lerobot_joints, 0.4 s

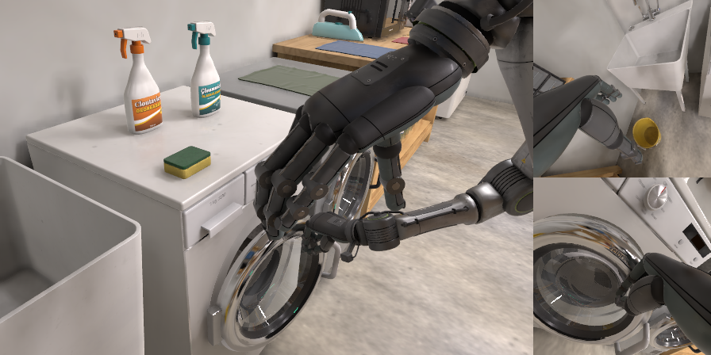R joints 0 11 77 -51 -53 81, 525 -521 577, 18 -34 -92, 53 -75 39, 0, tips 18 48 147, 21 62 149, 8 52 82, -12 49 72, -25 48 65. L joints 56 -16 94 -20 -111 13, 709 -14 1073, 0 0 -100, -100 0 0, 114, tips 18 13 147, 25 -124 148, 5 -124 149, -15 -125 145, -33 -123 122. Torso joints 745. Camera 859 302 1291, -21 -85 -49, -98 21 4
{"right_j1.pos": -0.5, "right_j2.pos": 11.0, "right_j3.pos": 76.6, "right_j4.pos": -51.0, "right_j5.pos": -52.6, "right_j6.pos": 81.4, "right_grip.pos": 0, "right_thumb_x.pos": 17.5, "right_thumb_y.pos": 47.8, "right_thumb_z.pos": 147.1, "right_index_x.pos": 20.6, "right_index_y.pos": 62.2, "right_index_z.pos": 149.3, "right_middle_x.pos": 7.9, "right_middle_y.pos": 52.3, "right_middle_z.pos": 81.5, "right_ring_x.pos": -12.2, "right_ring_y.pos": 49.0, "right_ring_z.pos": 72.1, "right_little_x.pos": -25.4, "right_little_y.pos": 47.8, "right_little_z.pos": 65.3, "left_j1.pos": 56.1, "left_j2.pos": -16.3, "left_j3.pos": 94.0, "left_j4.pos": -19.7, "left_j5.pos": -111.0, "left_j6.pos": 13.5, "left_grip.pos": 100, "left_thumb_x.pos": 17.9, "left_thumb_y.pos": 12.6, "left_thumb_z.pos": 147.0, "left_index_x.pos": 25.1, "left_index_y.pos": -124.1, "left_index_z.pos": 148.4, "left_middle_x.pos": 4.7, "left_middle_y.pos": -124.5, "left_middle_z.pos": 149.1, "left_ring_x.pos": -14.9, "left_ring_y.pos": -125.3, "left_ring_z.pos": 144.6, "left_little_x.pos": -33.4, "left_little_y.pos": -123.0, "left_little_z.pos": 122.4, "t1.pos": 745.1}

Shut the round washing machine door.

{"right_j1.pos": -0.2, "right_j2.pos": 17.4, "right_j3.pos": 72.2, "right_j4.pos": -47.7, "right_j5.pos": -39.7, "right_j6.pos": 82.3, "right_grip.pos": 0, "right_thumb_x.pos": 17.9, "right_thumb_y.pos": 51.2, "right_thumb_z.pos": 146.1, "right_index_x.pos": 21.3, "right_index_y.pos": 59.7, "right_index_z.pos": 148.6, "right_middle_x.pos": 7.8, "right_middle_y.pos": 52.3, "right_middle_z.pos": 82.2, "right_ring_x.pos": -12.5, "right_ring_y.pos": 49.2, "right_ring_z.pos": 71.8, "right_little_x.pos": -25.5, "right_little_y.pos": 47.9, "right_little_z.pos": 65.9, "left_j1.pos": 56.1, "left_j2.pos": -16.2, "left_j3.pos": 94.1, "left_j4.pos": -19.6, "left_j5.pos": -111.1, "left_j6.pos": 13.5, "left_grip.pos": 100, "left_thumb_x.pos": 17.9, "left_thumb_y.pos": 12.6, "left_thumb_z.pos": 147.0, "left_index_x.pos": 25.1, "left_index_y.pos": -124.1, "left_index_z.pos": 148.4, "left_middle_x.pos": 4.7, "left_middle_y.pos": -124.5, "left_middle_z.pos": 149.1, "left_ring_x.pos": -14.9, "left_ring_y.pos": -125.3, "left_ring_z.pos": 144.6, "left_little_x.pos": -33.4, "left_little_y.pos": -122.9, "left_little_z.pos": 122.4, "t1.pos": 745.1}
